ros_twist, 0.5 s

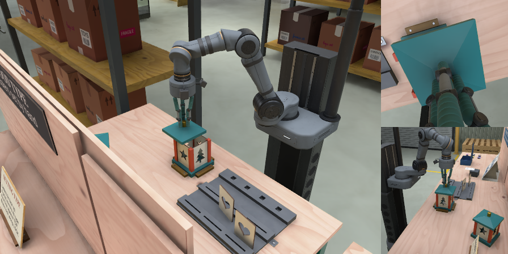R 501 -166 206, 0 0 -100, 45 -89 0, 20. Base. Camera 1196 726 914, -53 -65 -54, -76 64 -3

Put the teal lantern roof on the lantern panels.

twist: {linear: {x: -0.024, y: 0.051, z: -0.031}, angular: {x: -0.01, y: 0.01, z: -0.01}}
gripper: {position: 0.007}
cmd_vel: {linear: {x: 0.000, y: 0.000}, angular: {z: 0.000}}
